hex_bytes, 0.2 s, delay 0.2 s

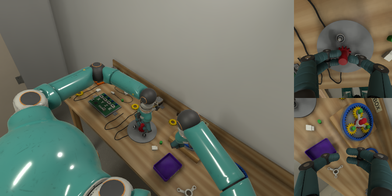R 222 639 411, 23 94 24, 94 -28 21, 14, tips 0 -16 129, 12 15 130, -12 15 130. L 42 751 579, -4 100 6, 52 7 -85, 14, tips 0 19 129, 12 -12 131, -12 -13 131. Base. Camera 782, 6 68 73, 100 -9 0

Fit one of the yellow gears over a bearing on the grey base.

800800800800800800E378008008008008008008008008007FE7F97A38008008009FA80088181A80075A807800767806800800800
